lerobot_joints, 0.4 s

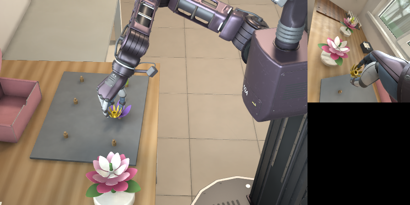R joints 113 37 -107 109 80 -55 48, 517 -40 213, -1 0 -100, 87 49 -1, 20, tips 13 16 104, 13 61 105, 5 37 58, -8 35 51, -18 33 47. Torso joints 594. Base. Camera 592 783 1003, -17 -71 -68, -97 22 0
{"j1.pos": 113.2, "j2.pos": 37.0, "j3.pos": -107.1, "j4.pos": 108.6, "j5.pos": 80.1, "j6.pos": -54.7, "j7.pos": 48.3, "grip.pos": 25, "thumb_x.pos": 12.5, "thumb_y.pos": 16.2, "thumb_z.pos": 104.2, "index_x.pos": 13.0, "index_y.pos": 61.0, "index_z.pos": 105.0, "middle_x.pos": 5.2, "middle_y.pos": 36.6, "middle_z.pos": 57.8, "ring_x.pos": -8.2, "ring_y.pos": 34.6, "ring_z.pos": 51.4, "little_x.pos": -18.0, "little_y.pos": 33.1, "little_z.pos": 46.9, "t1.pos": 593.6, "forward.pos": 0.0, "left.pos": 0.0, "turn_left.pos": 0.0}

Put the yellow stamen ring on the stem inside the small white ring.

{"j1.pos": 108.8, "j2.pos": 19.7, "j3.pos": -105.4, "j4.pos": 94.5, "j5.pos": 80.3, "j6.pos": -52.5, "j7.pos": 48.2, "grip.pos": 7, "thumb_x.pos": 12.7, "thumb_y.pos": 19.3, "thumb_z.pos": 103.8, "index_x.pos": 13.0, "index_y.pos": 57.3, "index_z.pos": 104.4, "middle_x.pos": 5.2, "middle_y.pos": 36.6, "middle_z.pos": 58.0, "ring_x.pos": -8.2, "ring_y.pos": 34.2, "ring_z.pos": 51.6, "little_x.pos": -17.8, "little_y.pos": 33.1, "little_z.pos": 47.3, "t1.pos": 594.0, "forward.pos": -0.1, "left.pos": 0.0, "turn_left.pos": 0.0}
